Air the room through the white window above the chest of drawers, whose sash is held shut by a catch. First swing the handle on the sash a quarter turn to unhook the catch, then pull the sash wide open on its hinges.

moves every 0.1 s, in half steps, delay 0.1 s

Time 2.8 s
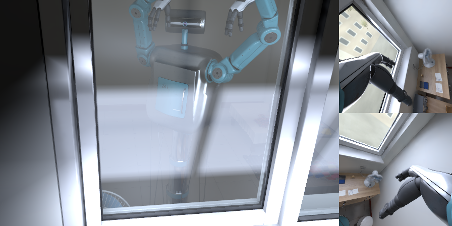C524 R495562638500600500441500419096t515488623i521606624m504606625e467552703 L569555590500600500559500581096t515512623i521394624m504394625e616563638

hold
L501504496496502499500t500494501i500506501m500506500
L506512487491506496500t500489501i500511501m500512500
L510524478484512492500t500489501i500512501m500512500
L513532468480516491500t500488500i500512500m500512500
L516538463474520489500t500497500i500501500m500501500
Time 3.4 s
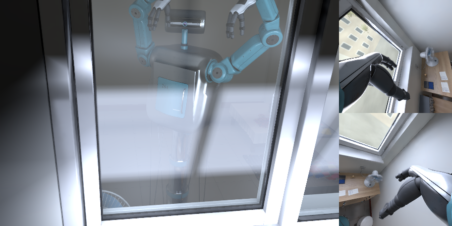C524 R495562638500600500441500419096t515488623i521606624m504606625e467552703 L570559585505599490565505576077t515499624i521408626m504407625e620567637

L517542459470522488500t500489500i500506500m500503500
L518544455468524487500t500497500i500502500m500503500
L519546453471524486500t500495500m500505500
L519546453471524486500i500503500m500505500
L519546451469522485500t500490500i500506500m500503500
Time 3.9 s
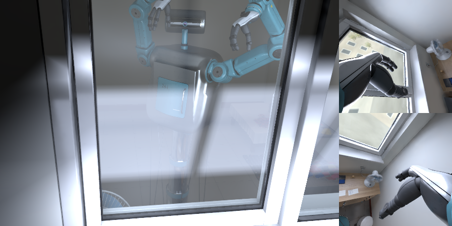C524 R495562638500600500441500419096t515488623i521606624m504606625e467552703 L576570573511592462580514558065t515492624i521413626m504412625e629582630

L519546451468522487500t501478498i500514499m500506499
L520546449470524488500t500498500i500501500m500502500
L520546447471524486500t500508500i500496500m499500500
L519546445469522485500m500498500
L519546445469522485500m500499500
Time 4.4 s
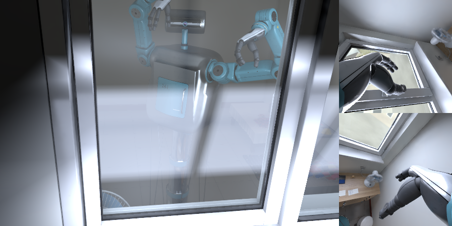C524 R495562638500600500441500419096t515488623i521606624m504606625e467552703 L581582558510576436592517535059t515489625i521416626m504415625e633605620

L517548443471522486500
L518548439471522486500
L519548435469522485500
L518546430469522485500
L518548424469522485500
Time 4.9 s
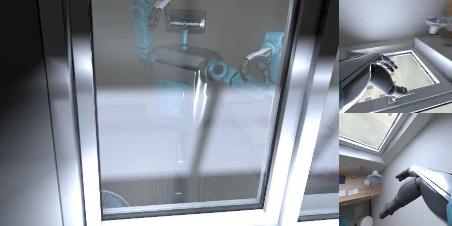C524 R495562638500600500441500419096t515488623i521606624m504606625e467552703 L585593541503555417599512511062t515491624i521415626m504415625e623631607

L518546416469522485500
L516546407471520486500
L513538404474518487500
L508528409480514491500
L503514424487508494500
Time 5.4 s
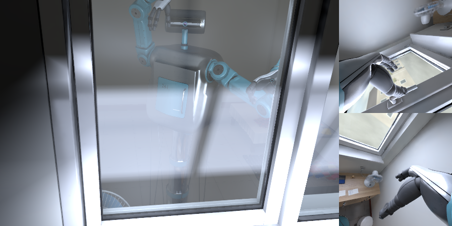C524 R495562638500600500441500419096t515488623i521606624m504606625e467552703 L588603520492536407600502493062t515491624i521415626m504415625e618638605

L500506444493502496500
L500500467
L499498487498500499500
hold
hold
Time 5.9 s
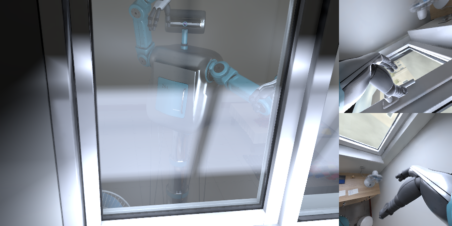C524 R495562638500600500441500419096t515488623i521606624m504606625e467552703 L588604510491532406600500490062t515491624i521415626m504415625e616634602

hold
L498504485t500496500i500503500m500503500
L496510470t500494500i500505500m500505500
L494516453m500505500
L494520443t500495500i500505500m500505500
L494520438t500496500i500505500m500505500
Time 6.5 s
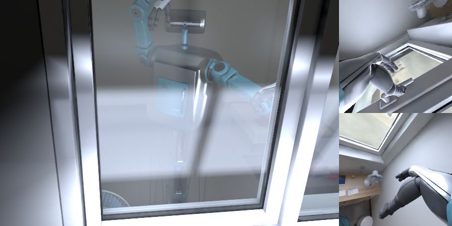C524 R495562638500600500441500419096t515488623i521606624m504606625e467552703 L588606503491532406600500490052t516486624i521419626m504419625e611631598

L493520440t500496500i500505500m500505500
L493516447t499496500i500505500m500505500
L495514455t499496500i500506500m500505500
L496510468t500496500i500505500m500505500
L497508479t500496500i500506500m500505500
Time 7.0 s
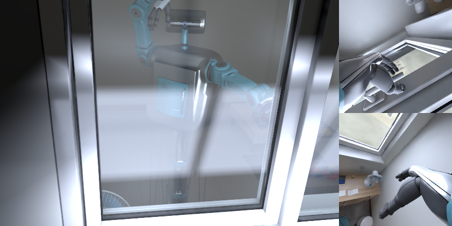C524 R495562638500600500441500419096t515488623i521606624m504606625e467552703 L586610490490532406599500490040t515481624i521427626m504426625e602623593

L499504489t500496500i500506500m500505500
Lt500496500i500506500m500505500
Lt500495500i500506500m500505500
Lt500495500i500506500m500505500
Lt500495500i500506500m500505500
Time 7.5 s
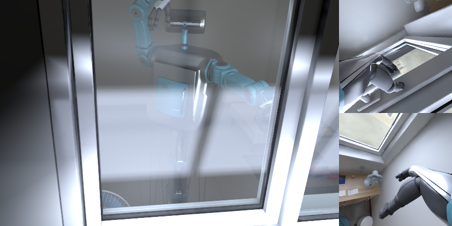C524 R495562638500600500441500419096t515488623i521606624m504606625e467552703 L586612487491532406600500490026t515475625i521435626m504434625e599620591

Lt500495500i500506500m500505500
Lt500495500i500506500m500505500
Lt500495500i500506500m500505500
Lt500495500i500507500m500505500
Lt500495500i500502499m500505500
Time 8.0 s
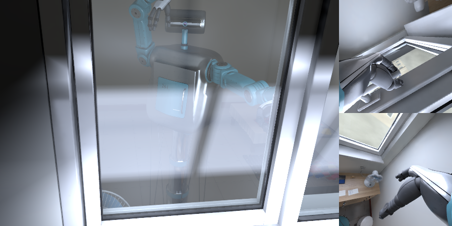C524 R495562638500600500441500419096t515488623i521606624m504606625e467552703 L586612487491532406600500490009t515467625i521444626m504442625e599620591

L502500499t500494500m500505500
L501500498499500504500t500494500m500505500
L492500498499500512500t500494500
L482500497497500520500t500496498i500503499m500501499
L470498496497500526500t501483493i499511496m500504497
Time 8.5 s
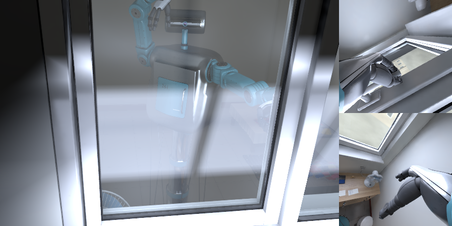C524 R496562638500600500441500419096t515488623i521606624m504606625e467552703 L585611487490530405599505491000t515462625i521446625m504449625e599622591

L458494495496502532500t503471486i499518492m501507495
L446490494495502536500t504466483i498518491m501509495
L432486492494502540500m500506497
L421482494493502542500i501512493
L414476498493504542500i499510494
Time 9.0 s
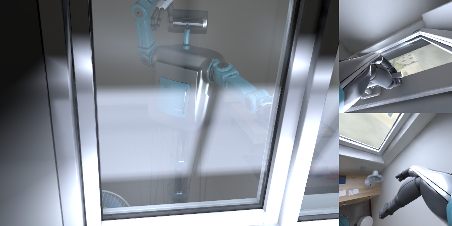C524 R499561638499600500441500419096t515488623i521606624m504606625e467552703 L582610485482521404593534491000t513464624i521457621m505456621e597631591

L417470501494502540500
L423462502494500540500i499509495m501502499
L431456504493500542500
L434450505493500542500
L438446508493500542500t505467485i500508495m500501499
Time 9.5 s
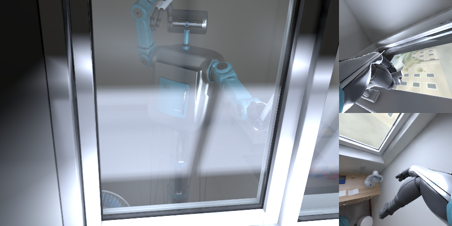C524 R498562637499600500441500419096t515488623i521606624m504606625e467552703 L572605482476508403575565487000t513464624i520456621m505456621e588638590

L439440511493500542500t504475490i501503498m500499500
L445436512493500542500t503482494i501498500m499497502
L453432512493498542500t502490498i502493503m499494503
L461430514494498540500t501493499i501491503m499494503
L467428514494498540500t503480494i500499500m500499500
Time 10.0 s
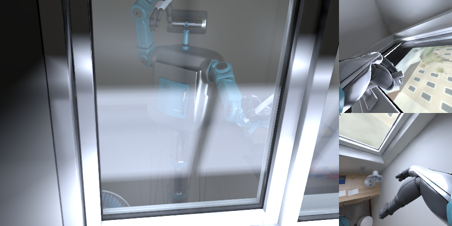C524 R497562637500600500441500419096t515488623i521606624m504606625e467552703 L564596481475493403547587482004t513471625i521452623m504452623e576641589

L472426513493498542500t505462487i499511495m501505497
L477426515494498540500t506452481i498517492m501508495
L485428517492498537500t505456482i498512494
L492430521493500533500t504466486i499505497m500502499
L494434523497500528500t504475491i500501499m500499501
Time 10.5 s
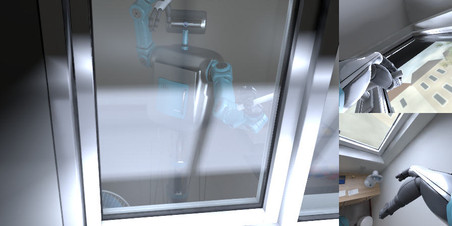C524 R496562636500600501441500419096t515488623i521606624m504606625e467552703 L562587480480481404518596477000t513464623i521458620m505456620e567638589

L498444516499498520500t503485495i500497501m499498502
Lt502493499i500493503m499495503
Lt501497500i500491503m499495503
L500466508t501497500m500496502
Lt502485496i500503499m500501499
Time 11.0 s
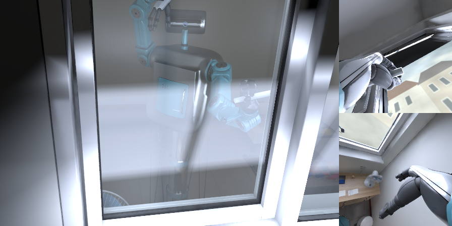C524 R496562637500600500441500419096t515488623i521606624m504606625e467552703 L562581482483475405504596474002t514466624i522448624m504450624e562635589

Lt503469488i499513494m501507496
Lt505461483i498518491m501509495
Lt504467485i498513493
Lt503476491i498507497m500502499e492488500
L498478516507498498500t503484495i500503499m499500501
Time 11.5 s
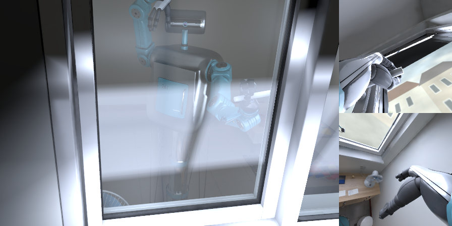C524 R495562636500600500441500419096t515488623i521606624m504606625e467552703 L562581482483473405504596472000t514460622i520453622m505454622e561634589

L494484523t502491498i501498501m499497502
L489494534509494498500t501499501i501493503m499495503
L484506543509492498500
L479514556507488498500t501495500i501497501m500498501
L472522565506484500500t502481493i500509496m501504497
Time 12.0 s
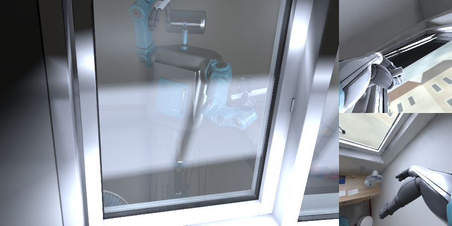C524 R495562638500600500441500419096t515488623i521606624m504606625e467552703 L560581489488473404505596473000t514463624i521447625m504449625e553645593

L465520576506480500500t504471487i498517492m501508495
L461514585504478499500t504474487i498516492m501508495
L457506592502476499500t503484492i498510495m500505497e460572564
L452502597500476500500t502493497i500504498m500502499e464564565
L449502598500474500500t502501500i502500500m500499500e462552566
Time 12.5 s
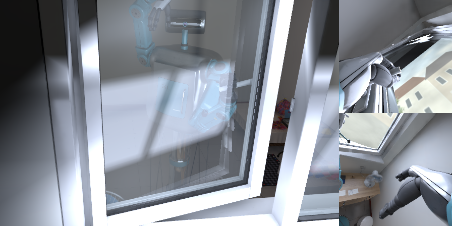C524 R495562638500600500441500419096t515488623i521606624m504606625e467552703 L551584510505476403510597477000t513454621i521449624m504450624e541664608

L446500595501474498500t500507501i500496501m500498501e473548561
L446500579501478498500t500506501i500497501e512548540
L454502564500482500500i500498501e527540524
L458502555500484500500t501493498i499505498m500502499e522528518
L454500556498482499500t503480492i498514494m500507497e510518517
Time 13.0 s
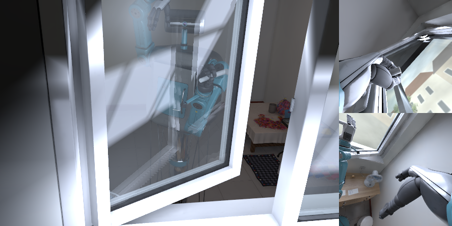C524 R495562638500600500441500419096t515488623i521606624m504606625e467552703 L539584531523476406515597479000t514460622i522446625m504448625e541674619

L444498562498480499500t500505502i500501501m500501501e507514512
L440498563498480499500t500506503e507508506
L439498558501482498500t501506502i499497501m501499501e504502499
L443498551501484498500t501499499i499500499m501501499e502496492
L449500544500486500500t503484493i499508495m501505497e502490486
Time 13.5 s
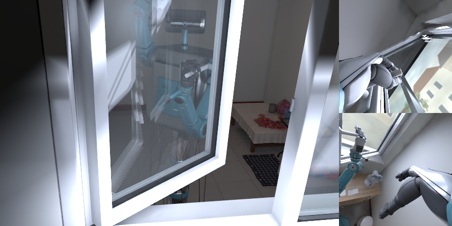C524 R495562638500600500441500419096t515488623i521606624m504606625e467552703 L525584546538475411519596481000t514463624i522447625m504450625e542676620

L455500536500486500500t504473487i498516491m501509494e500486484
L459500529500488500500t504475488i498515492e498486485
L467498524500490500500t503485493i498508496m500505497e496486484
L472498521500492500500t501494497i498503499m499502499e498486485
L477500517t500502501i499498501m499499501e500486485
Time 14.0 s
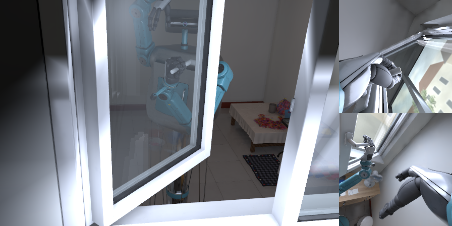C524 R495562638500600500441500419096t515488623i521606624m504606625e467552703 L515584555548475416521596483000t515456621i522450623m505452624e542672616

L483500510500496500500t500507502i500496502m499497502e501490490
L490500506m499498501e500494494
Lt499504502i501499502m499498501
Li500502501
Lt500500501i500503500
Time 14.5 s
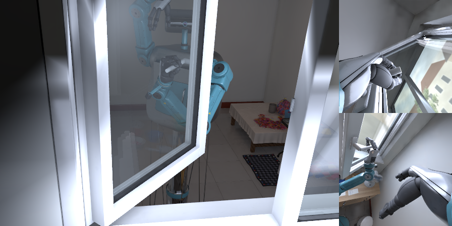C524 R495562638500600500441500419096t515488623i521606624m504606625e467552703 L512584557550475417521596483000t514462623i522445627m503449625e542671614

Lt501498501m501500500
Rt500504501i500496501m500496500 Lt501503500i500491500m501493500
Rt500510501i500490501m500490500 Lt501509500i500487501m500487500e505498495
R501500498498498499500t500511501i500488501m500488500 L499500502t500515500i500484500m500484500e509496490
R498502493494494500500t500513500i500488500m500488500 L499500502t500517500i499484499m500484500e509494488
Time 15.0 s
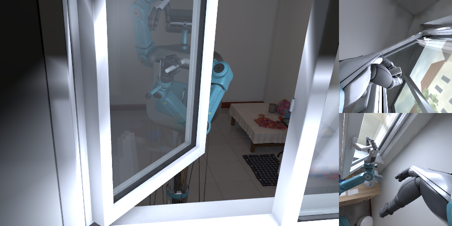C524 R495562638500600500441500419089t515495624i521598626m504600625e466551703 L512584557550475417521596483013t515467624i522439627m504440625e543670613

R497504487487488501500t500512500i500489500m500488500 L498502501t500518500i499483499m500482500e509494488
R494504482479482501500t500502500i500499500m500499500 L498502501t500518500i499482499m500481500e509494488
R494506478475476500500t500512500i500492500m500495500 L497500503t500516500i500484500m500483500e509494490
R492508475473474499500t500504500i500497500 L497500503e509494490
R493508473471472501500m500495500 L497500503e509494490
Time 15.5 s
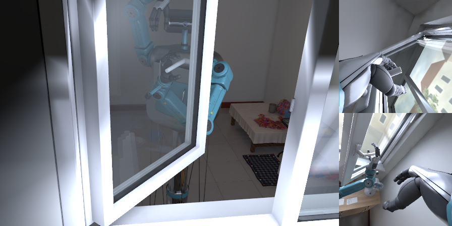C524 R494563633501599484453487413063t515509625i521586626m504589625e455552706 L512584558550475417521596483065t515493624i521413626m504413626e546669610

R494510469469472500500t500502500i500498500m500499500 L497502503e509494490
R494510469469472500500t501514498i500491499m500496499 L499500504e509494490
R494510469469472500500t500501500i500499500m500499500 L497502505e509494490
R494510469471472501500t500496500i500502500m500498500 L494502509e503496495
R494510467471472499500 L489506518e498498499
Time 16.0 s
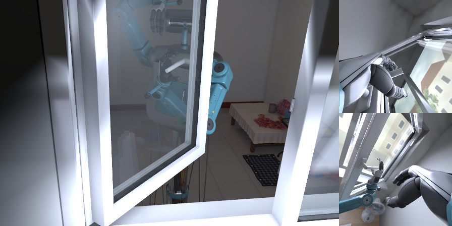C524 R493565624507591459476462411050t516517624i521580625m504584625e440558708 L511585559550475417521596483071t515496624i521411626m504411625e547667608

R492512467469472498500 L482508530e499496498
R492512467469472500500 L474514545e493498502
R495514465471472501500 L472526552501502498500e493510513
R495514464471472501500 L475550554499506496500e508530523
R495514464469472500500 L489574549496514493500e537550533
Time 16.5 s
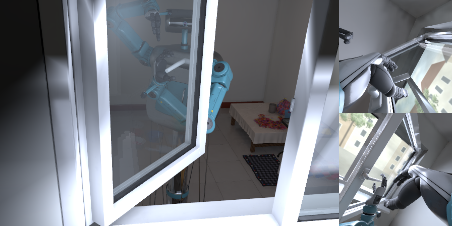C524 R492567615520578440498439420058t515510624i521583625m504583625e427569706 L505589569548474416522596483071t515496624i521411626m504411625e547670610

R496514462469472500500 L509596537495522488500e578562535
R500514461469472500500 L523608531492528483500e615556528
R501514459471472501500 L531612533491530481500e635540521
R501516457471472501500 L532610537491532481500e638520518
R500518454469472498500 L532604544491534481500e632504516
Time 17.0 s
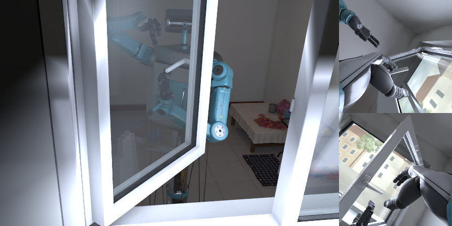C524 R492570606535562429514422439058t515510624i521583625m504583625e420580701 L507612578528465410528592473071t515496624i521411626m504411625e568681617

R502518453469472498500 L530598549491534481500e624488514
R504520447469472500500 L529594555491534481500e610478513
R511522443471474501500 L528590559491534481500e596470511
R518526441475476500500 L527588563491534481500e580468509
R521524444480482499500 L524586566489534480500
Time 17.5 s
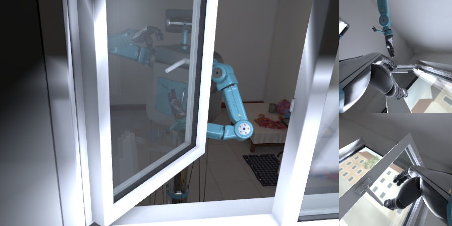C524 R494575591554541426527409469058t515510624i521583625m504583625e420599686 L514639593489456411533583455071t515496624i521411626m504411625e603676621

R522520454485488500500 L523584570489534480500
R519514468 L521578570491532481500
R510506486498498499500 L518568567492530483500
L514556557491524485500
L509542544493518488500
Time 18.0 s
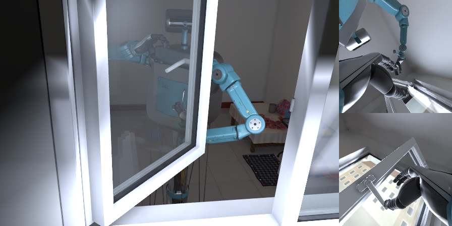C524 R499578582560535428529407479058t515510624i521583625m504583625e425603679 L518658610459454421531574441071t515496624i521411626m504411625e613671623

R498500499 L505528528496512493500
hold
hold
L500500500
hold
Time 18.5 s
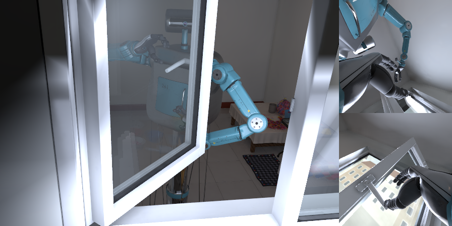C524 R499578583560534428529406479058t515510624i521583625m504583625e425603679 L519664617450454427529571436071t515496624i521411626m504411625e615670624

R500500500t500502500i500498500m500498500
R505506489501502498500t500505500i500495500m500495500
R512514472502506499500
R520522456503510497500t500505500i500495500m500495500
R525526445503512497500t500504500i500495500m500495500
R528530441503512497500t500504500i500495500m500495500
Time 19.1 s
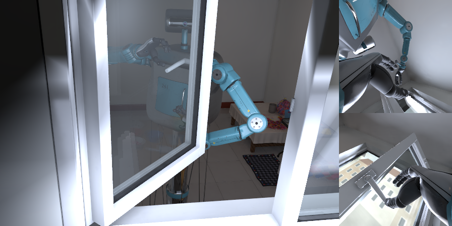C524 R502582575557535425525406476046t515516624i521577626m504577625e431608673 L519664616450454427529571436071t515496624i521411626m504411625e615670624

R528530441503512497500t500504500i500495500m500495500
R525528446503512497500t500504500i500495500m500495500
R522524454503510497500t500504500i500495500m500495500
R516518465503508497500t500504500i500495500m500495500
R511512476502506499500t500504500i500494500m500495500
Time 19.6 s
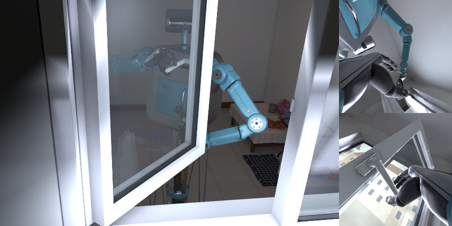C524 R508589562551535421521406471032t516522624i521569626m504569625e444615665 L519664616450454427529571436071t515496624i521411626m504411625e615670624

R506506487501504498500t500504500i500494500m500495500
Rt500504500i500494500m500495500
Rt499505500i500494500m500495500
Rt499505500i500494500m500495500
Rt500505500i500494500m500495500
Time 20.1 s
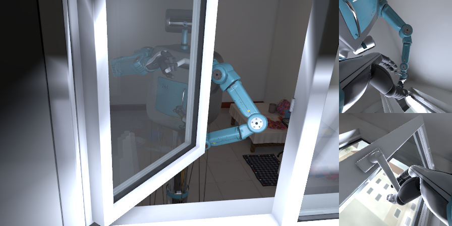C524 R509590560550535421519406471019t515527624i521561626m504562625e446617664 L519664616450454427529571436071t515496624i521411626m504411625e615670624

Rt500505500i500494500m500495500
Rt500505500i500494500m500495500
Rt500505500i500494500m500495500
Rt500505500m500495500
Rt500505500m500495500
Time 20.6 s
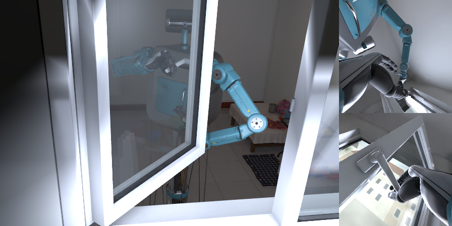C524 R509589560550535421519406471004t515535625i521553627m504554626e446617664 L519664616450454427529571436071t515496624i521411626m504411625e615670624

R495498503498500501500t500505500i500497499
R486492507495498503500t500505500
R474484512491498504500t500502499i500494498
R464474519489496503500t501515494i499487495m500495497
R452466526485494502500t502530486i498482492m500492495e461476521
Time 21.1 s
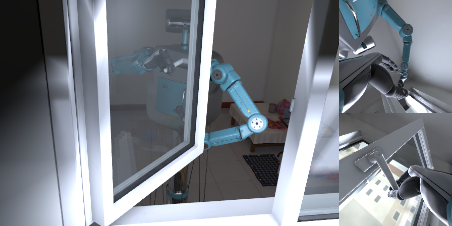C524 R506588561550533420522406476000t517534626i522548625m504550625e442616665 L519664616450454427529571436071t515496624i521411626m504411625e615670624

R441458536483494502500t502540480i497481491m501490494e451472528
R422454544482492499500t502538482i497482490
R406446550483490495500
R395454551486490492500
R392464548490490491500m498495497
